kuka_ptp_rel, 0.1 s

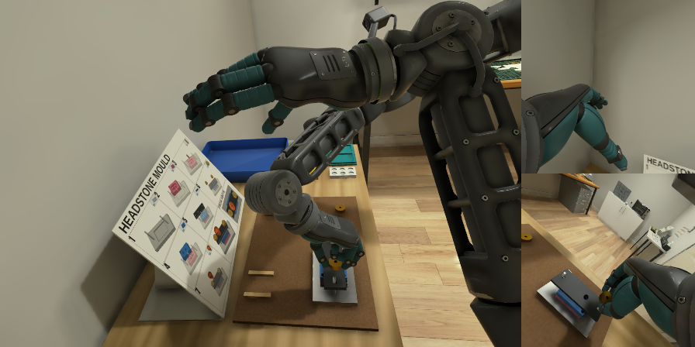R joints 63 17 -85 71 92 -106 -134, 444 -80 934, 0 0 -100, -98 -19 0, 20, tips 15 29 124, 23 65 126, 6 65 126, -10 42 56. L joints 37 5 -48 121 -41 -95 81, 559 30 1296, 81 -15 -57, -52 -64 -57, 96, tips 15 12 123, 21 -106 124, 4 -106 125, -13 -107 122. Torso joints 559. Camera 465 371 1435, 18 -83 -53, -98 -14 -13

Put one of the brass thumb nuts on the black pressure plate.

R: PTP_REL {A1 -0.22, A2 -0.62, A3 -0.11, A4 -0.89, A5 -0.27, A6 0.24, A7 -0.30}
R: GRIP(5.5)
